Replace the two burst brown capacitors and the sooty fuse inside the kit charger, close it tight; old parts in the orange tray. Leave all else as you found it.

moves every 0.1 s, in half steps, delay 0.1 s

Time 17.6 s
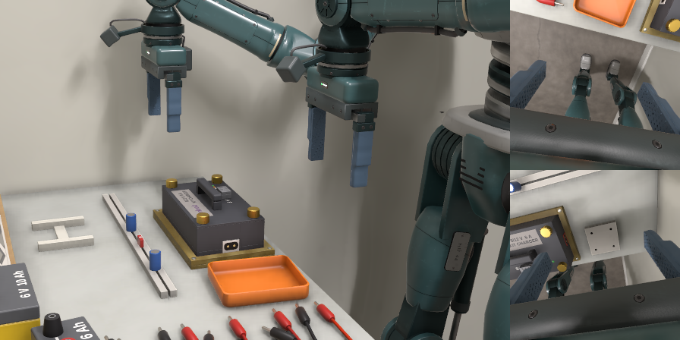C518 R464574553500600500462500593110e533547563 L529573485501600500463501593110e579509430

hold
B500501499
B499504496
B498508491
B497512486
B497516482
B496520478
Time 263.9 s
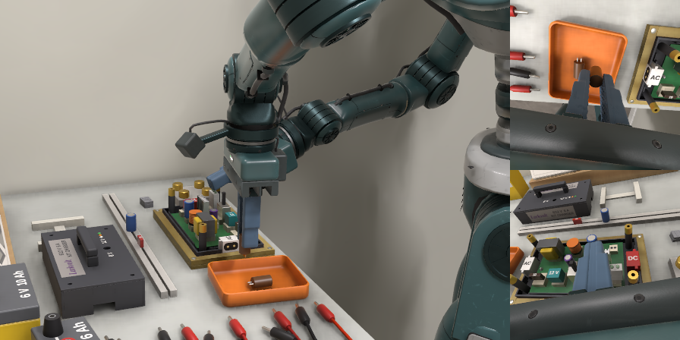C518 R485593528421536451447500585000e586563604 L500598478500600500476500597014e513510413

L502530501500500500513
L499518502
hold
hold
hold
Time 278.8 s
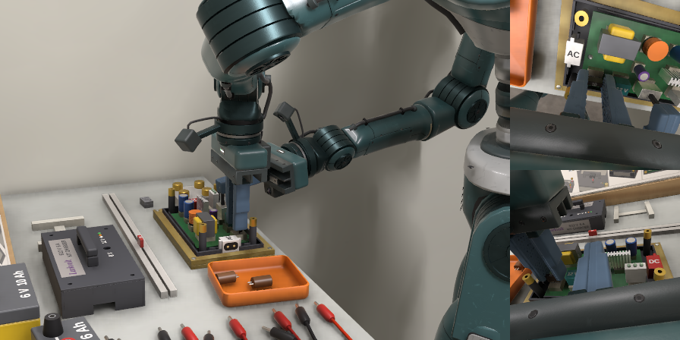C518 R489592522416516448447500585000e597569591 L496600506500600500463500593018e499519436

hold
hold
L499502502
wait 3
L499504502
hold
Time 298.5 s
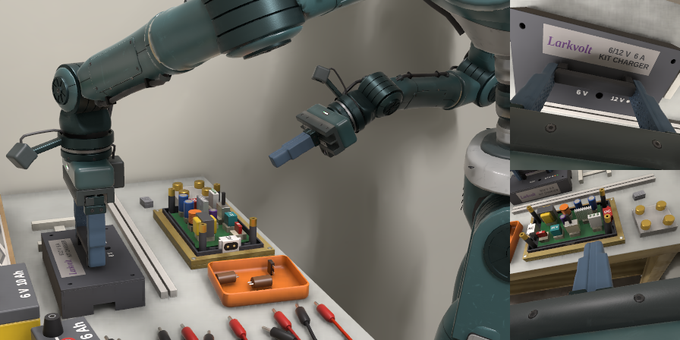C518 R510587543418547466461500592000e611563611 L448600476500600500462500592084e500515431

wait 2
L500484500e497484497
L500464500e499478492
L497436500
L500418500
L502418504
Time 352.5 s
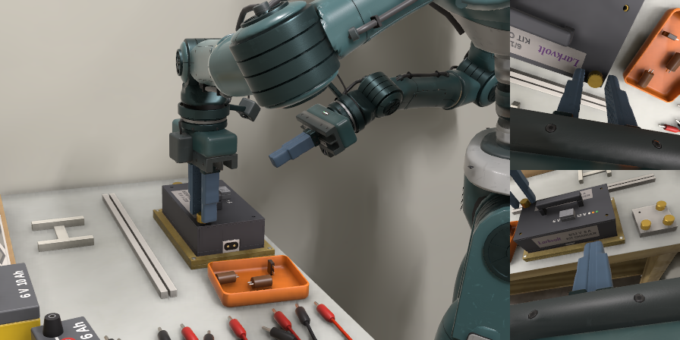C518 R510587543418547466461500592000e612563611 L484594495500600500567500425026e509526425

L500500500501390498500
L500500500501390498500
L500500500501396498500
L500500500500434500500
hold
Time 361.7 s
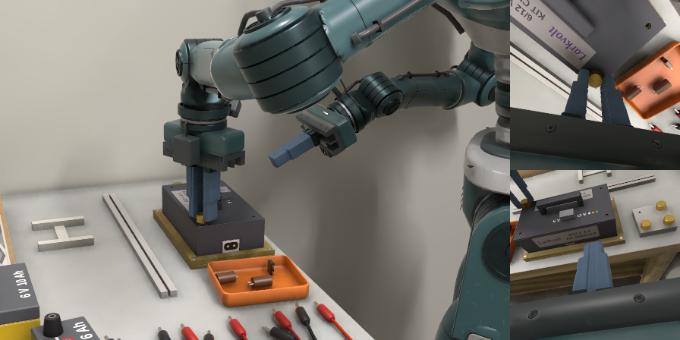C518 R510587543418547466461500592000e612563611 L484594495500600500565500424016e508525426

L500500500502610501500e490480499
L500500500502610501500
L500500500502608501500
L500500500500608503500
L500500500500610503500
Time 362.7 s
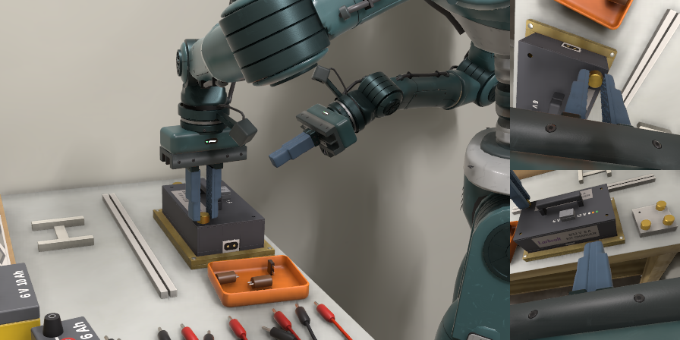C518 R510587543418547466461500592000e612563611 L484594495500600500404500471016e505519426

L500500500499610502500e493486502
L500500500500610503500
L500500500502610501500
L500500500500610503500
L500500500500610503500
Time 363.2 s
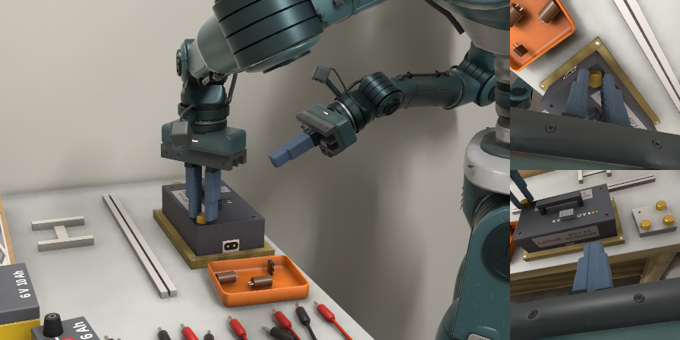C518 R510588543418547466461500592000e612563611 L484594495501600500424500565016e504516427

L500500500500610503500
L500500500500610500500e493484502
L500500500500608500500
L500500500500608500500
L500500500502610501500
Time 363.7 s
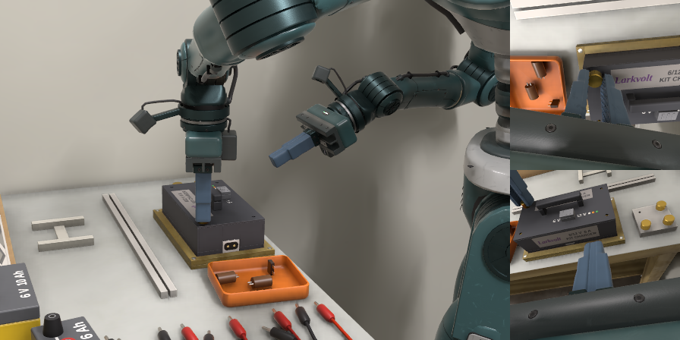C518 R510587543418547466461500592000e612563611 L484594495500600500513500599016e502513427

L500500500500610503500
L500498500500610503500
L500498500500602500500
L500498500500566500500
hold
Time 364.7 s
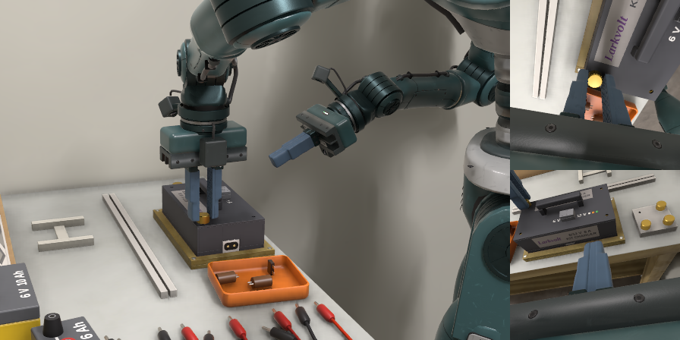C518 R510587543418547466461500592000e612563611 L484594495500600500590500543026e501511427

hold
L500502500500492500500
L500502500500454500500
L500500500500414500500e500502500
L500500500498394499500
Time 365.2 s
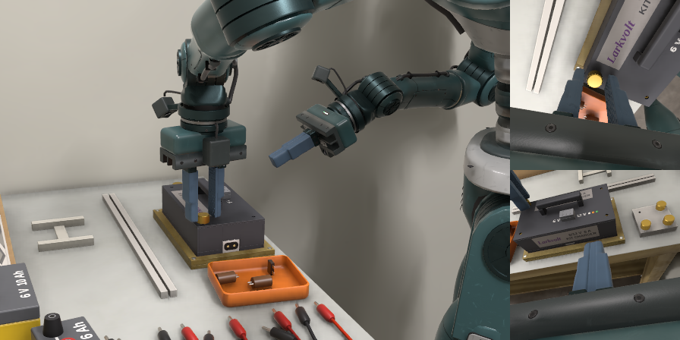C518 R510588543418547466461500592000e612563611 L484594495500600500572500570026e502512427

L500500500500390497500
L500500500501388498500
L501500498500388500500
L500500500500388500500
L500500500501388498500
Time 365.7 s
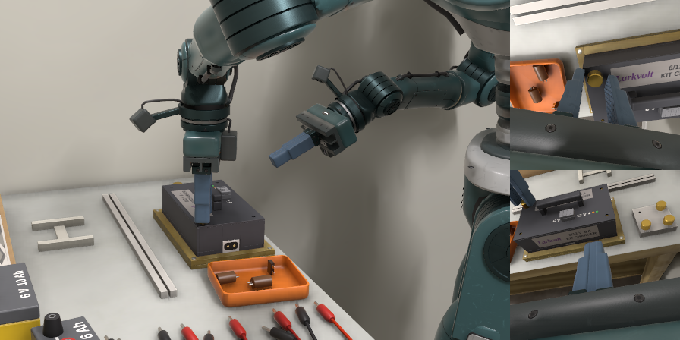C518 R510587543418547466461500592000e611563611 L484594495500600500480500598026e503515427

L500500500501388498500
L500500500500388500500e503506500
L500500500500388500500
L500500500501390498500
L500500500501388498500
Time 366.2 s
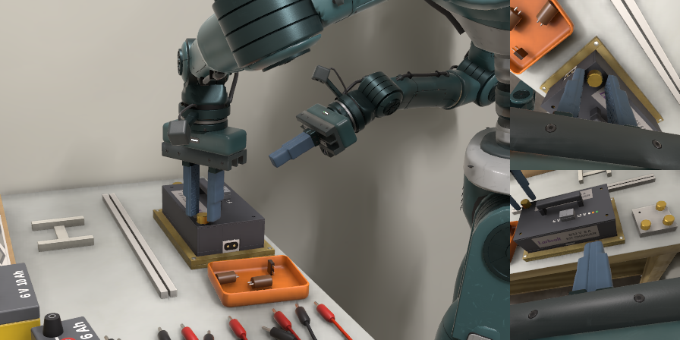C518 R510587543418547466461500592000e612563611 L484594495500600500406500534026e504517426

L500500500501388498500
L500500500501388498500
L500500500498388499500e503508500
L500500500498388499500
L500500500500388500500
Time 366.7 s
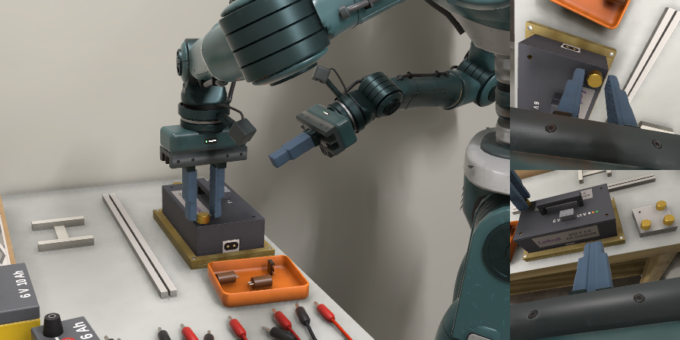C518 R510588543419547466461500592000e612563611 L484594495500600500422500438026e505520426

L500500500501388498500
L500500500501390498500
L500500500500390500500e503506500
L500500500500390500500
L499500502501388498500
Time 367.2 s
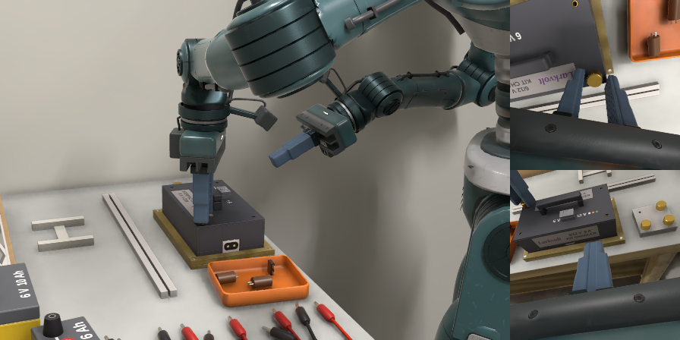C518 R510587543418547466461500592000e612563611 L484594495500600500511500401026e507523425

L502502501501388498500
L500500500500388497500
L500500500500396497500
L500500500500432500500
hold
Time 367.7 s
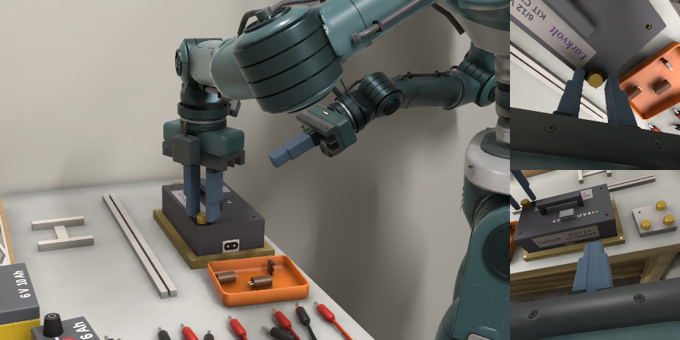C518 R510587543418547466461500592000e612563611 L484594495500600500584500446026e509527425

hold
L500500500500500500484
hold
hold
hold
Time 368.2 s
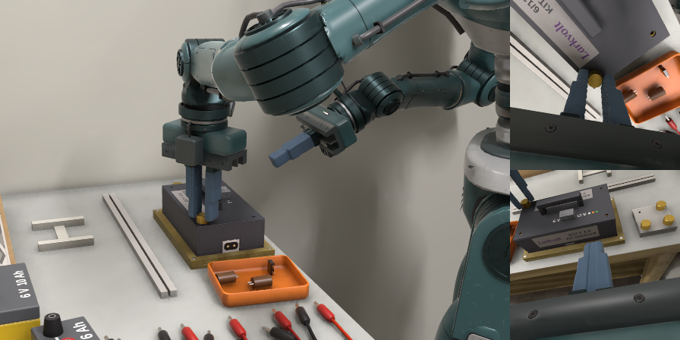C518 R510587543418547466461500592000e612563611 L484594495500600500585500448017e509527425

hold
hold
L500500500500546500500
L500500500500592500500
L500500500499612502500e489480501
L500500500499610502500
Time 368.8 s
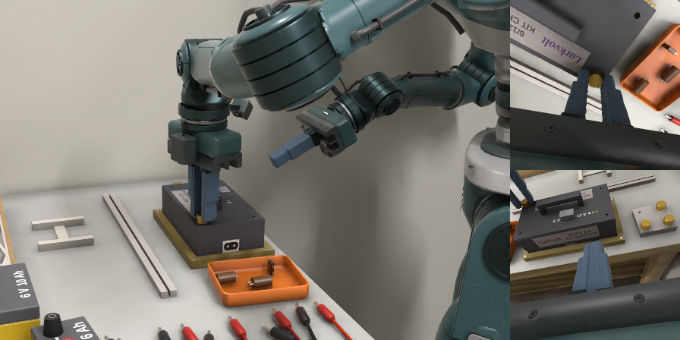C518 R510587543418547466461500592000e612563611 L484594495500600500548500412016e508524425

L500500500499612502500
L500500500499612502500
L500500500499612502500
L500500500499612502500
L500500500499612502500
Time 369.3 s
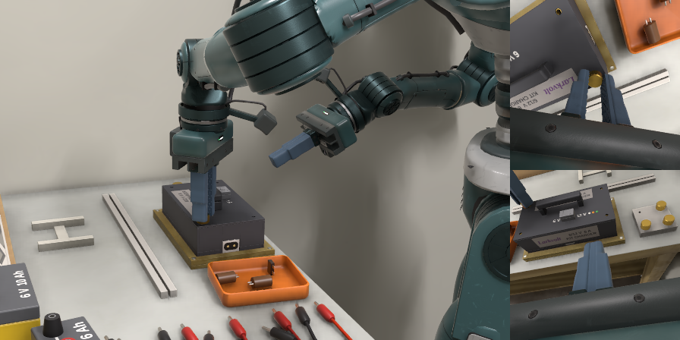C518 R510588543418547466461500592000e612563611 L484594495500600500451500413016e506521426

L500500500499614502500
L500500500499612502500
L500500500499612502500
L500500500500612503500e492484504
L500500500500612503500
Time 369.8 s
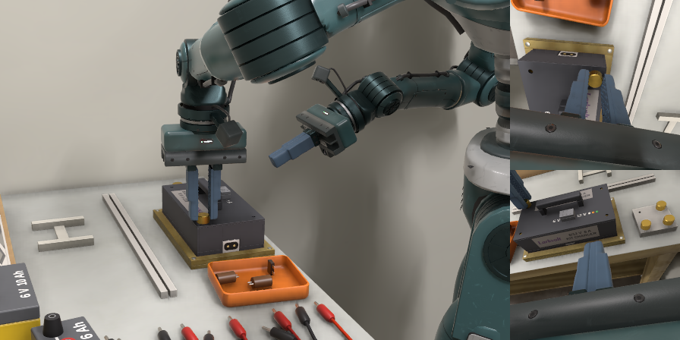C518 R510587543418547466461500592000e612563611 L484594495500600500400500497016e505518426

L500500500500612503500
L500500500499612502500
L500500500499612502500
L502500501500612500500
L502500501500612500500
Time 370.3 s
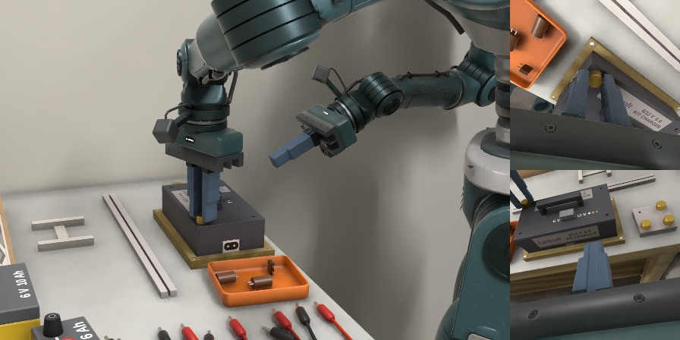C518 R510587543418547466461500592000e612563611 L484594495500600500444500583016e503516427

L502500501502614501500
L500500500502614501500
L500500500500486500500
hold
hold
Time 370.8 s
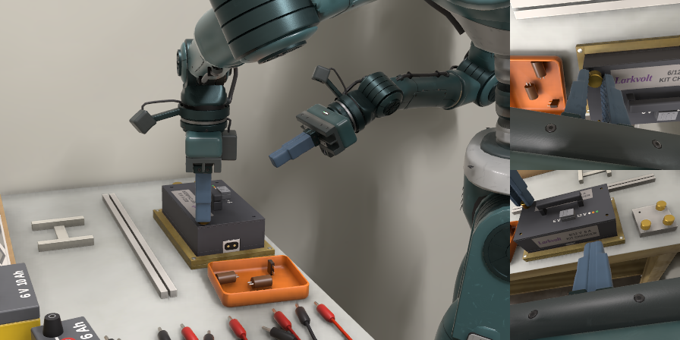C518 R510587543418547466461500592000e612563611 L484594495500600500478500597016e503515427

hold
hold
L500498500500522500500
L500498500500546500500
L500498500500558500500
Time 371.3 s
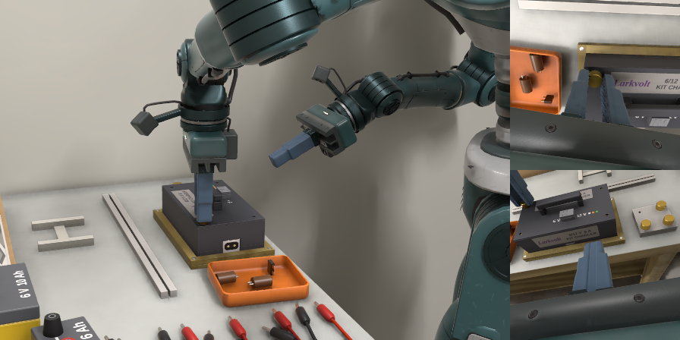C518 R510588543419547466461500592000e612563611 L484594495500600500491500600016e503515427

L500498500500554500500
L500498500500534500500
L500498500500516500500
hold
hold
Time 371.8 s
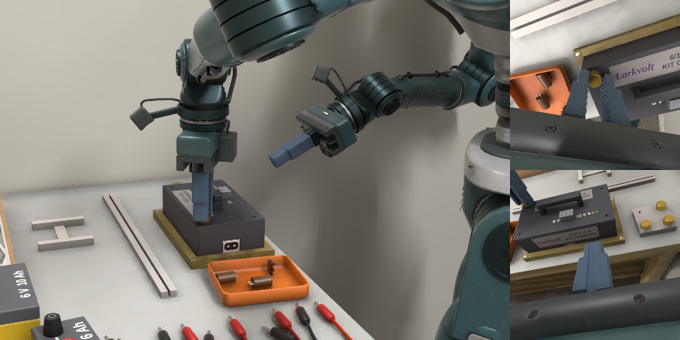C518 R510587543419547466461500592000e612563611 L484594495501600500516500599016e503514427

L501498498500500500490
hold
L501498498500500500510
hold
hold
hold
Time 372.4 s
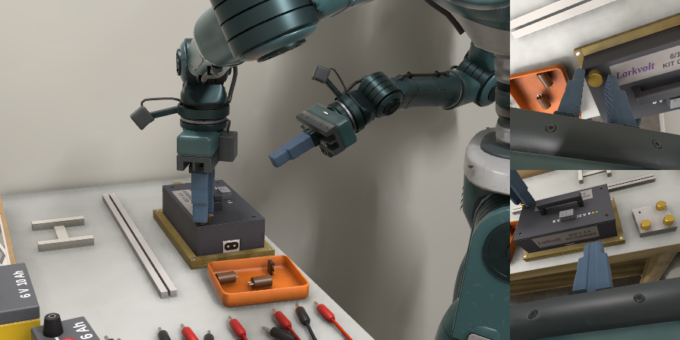C518 R510588543418547466461500592000e612563611 L484594495501600500517500599026e503514427

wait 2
L499484502
L499470504500494500500
L497464513500460500500
L495470525500422500500e489496517
L488482545500402500500
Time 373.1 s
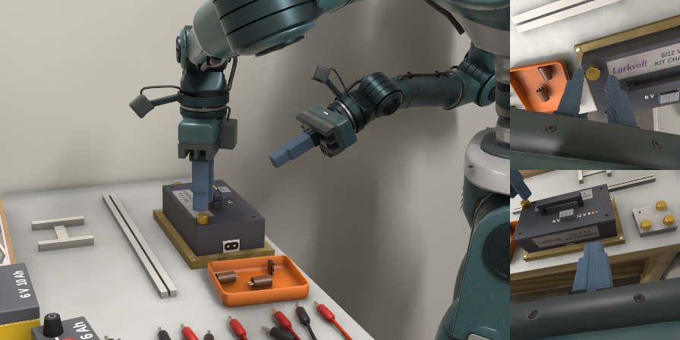C518 R510587543418547466461500592000e612563611 L484588497500600500497500600026e502513428

L483492567498398499500
L479498587500398500500
L477500598500400500500
L476502603500400500500
L476500606501398498500
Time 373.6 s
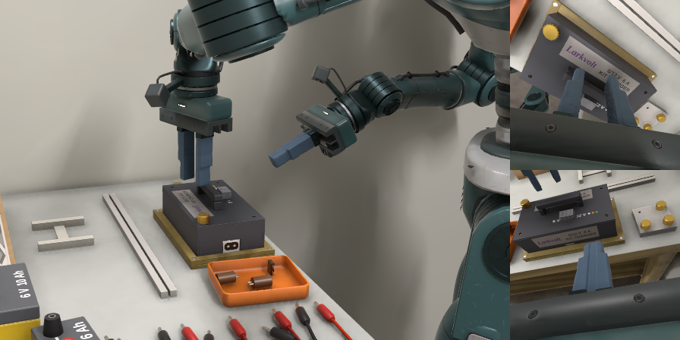C518 R510587543418547466461500592000e612563611 L479586517500600499419501559026e494519449

L475500607502398501500
L475500604500398500500
L473500606500398500500
L473500603502400501500
L478500594502400501500
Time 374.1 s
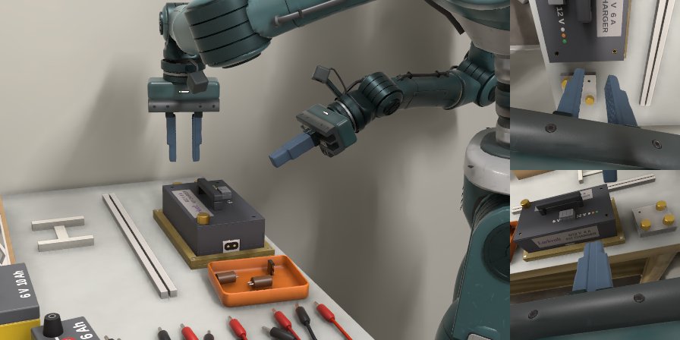C518 R510587543418547466461500592000e612563611 L472587545501600499405501470026e494524478

L481504578502400501500
L483516557499398502500
L489530535499398502500
L493546518502398501500
L496556507502398501500
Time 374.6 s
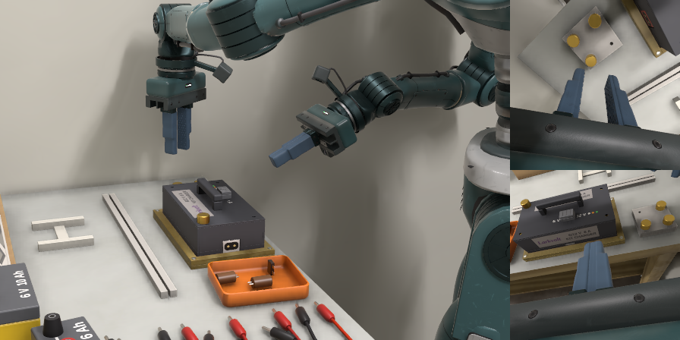C518 R510587543418547466461500592000e612563611 L468591561501600499466499406026e500526495

L499554502500400500500
L500542500500406500500
L500522500500440500500
hold
hold
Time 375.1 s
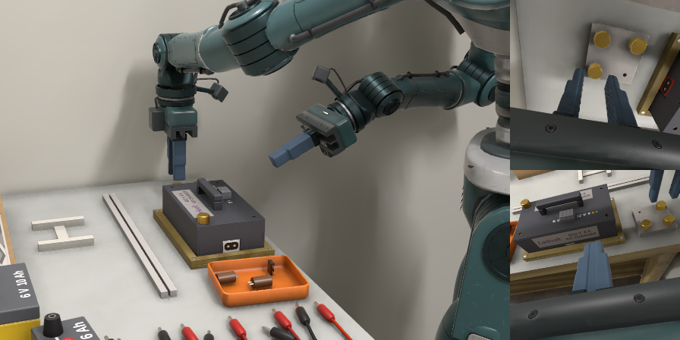C518 R510587543418547466461500592000e612563611 L468602562501600500537499407026e503530498

hold
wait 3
L500508500
L503518500
L503524500
L502520501
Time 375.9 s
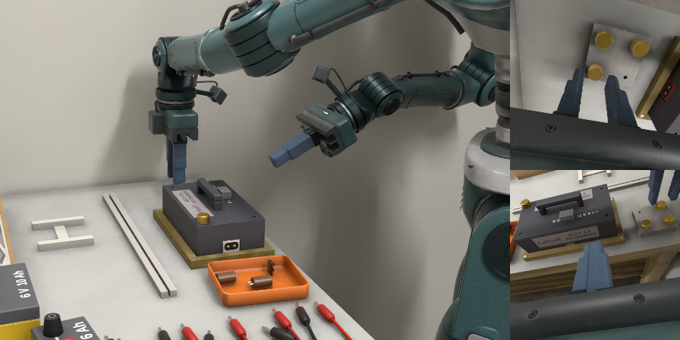C518 R510587543418547466461500592000e612563611 L468604561501600499537499407026e504531499

L500512500
hold
hold
L500500500500498500484
hold
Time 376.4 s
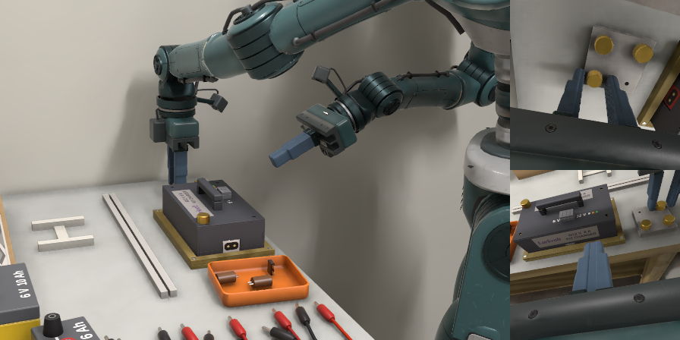C518 R510587543418547466461500592000e612563611 L468606561501600500537499407026e505532499

hold
hold
hold
L500500500500500500494
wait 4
L500484500
L500464500
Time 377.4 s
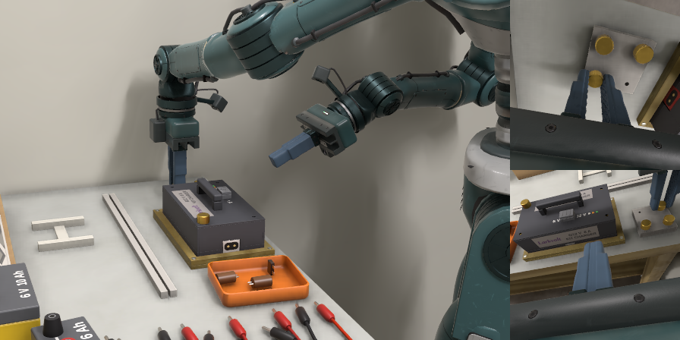C518 R510587543418547466461500592000e612563611 L468606562500600500538499407016e504532499

L500438500500492500500
L501420498500482500500
L501420496500476500500
L502430494500476500500
L510452485500476500500
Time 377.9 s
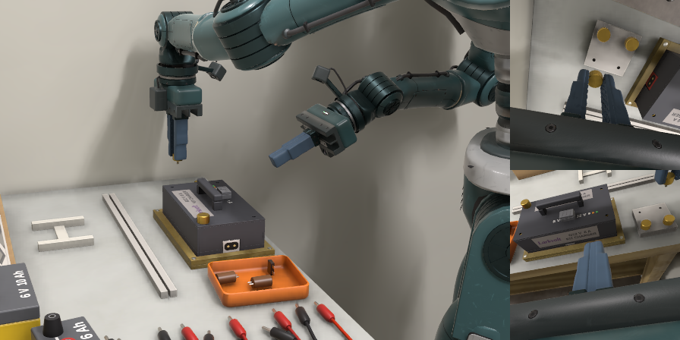C518 R510587543418547466461500592000e612563611 L468588561500600500550500413016e499526493

L516472472500476500500
L527488450501476498500
L538496430500476497500
L548502415498476499500
L551502409498476499500
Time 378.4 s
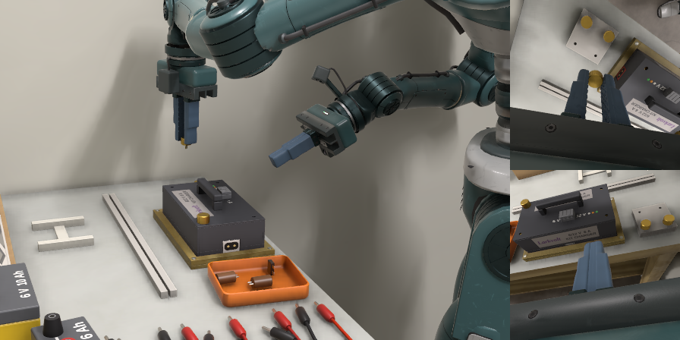C518 R510588543419547466461500592000e612563611 L475583549500600500567500426016e497531474

L553502406500478497500
L553502406501476498500
L553502406498476499500
L553502406498476499500
L553502406500478497500
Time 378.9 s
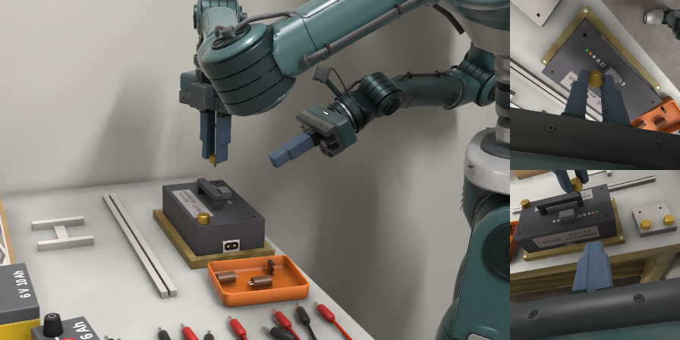C518 R510587543419547466461500592000e612563611 L489583524500600500582500443016e502534448

L552502408500478497500
L545504423498476499500
L537510437498476499500
L524516460500476500500
L511520481500478500500
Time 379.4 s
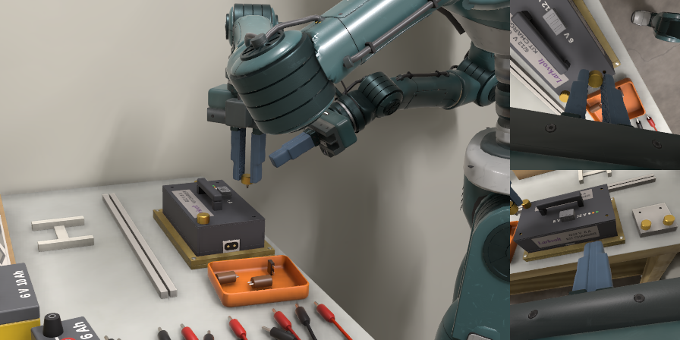C518 R510587543418547466461500592000e612563611 L501584504500600500592500461016e510532429

L504514493500486500500
hold
hold
hold
hold
hold
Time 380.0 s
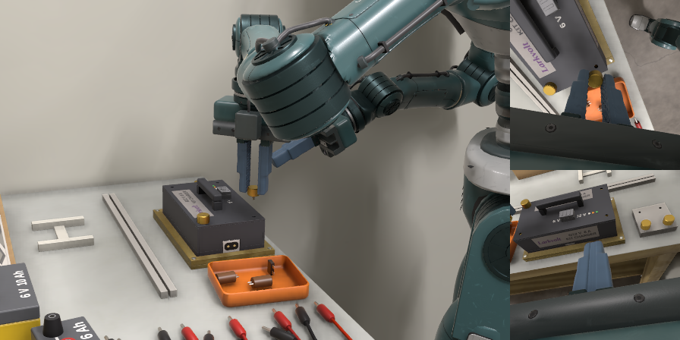C518 R510587543418547466461500592000e612563611 L502587502500600500595500469016e511533428

hold
L500512500
L501522498
L503528500
L503524500
L501516498
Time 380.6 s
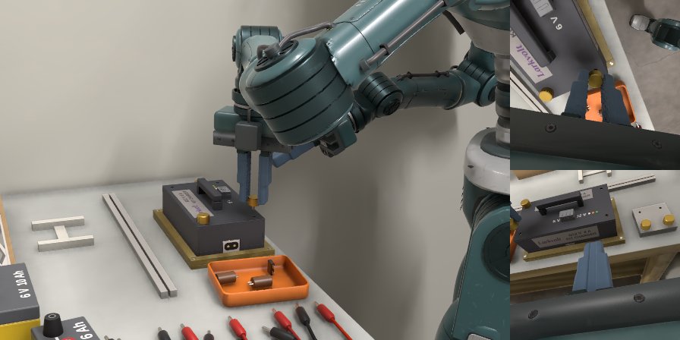C518 R510587543418547466461500592000e612563611 L502592502500600500595500469016e512535428

hold
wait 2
L500502500
L500506500
L502508501
L502508501
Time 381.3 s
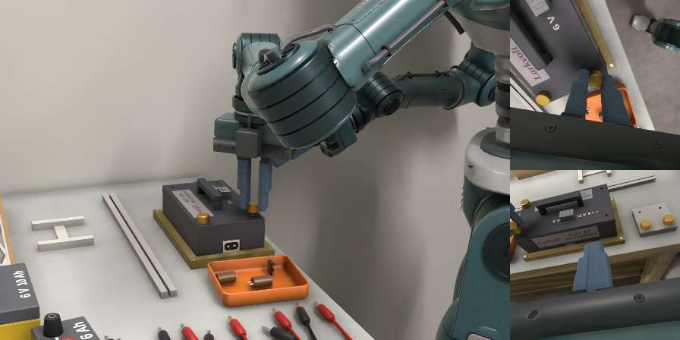C518 R510587543418547466461500592000e612563611 L502593502500600500595500469016e513535428

L500508500
L500508500
L500500500
L500498500
hold
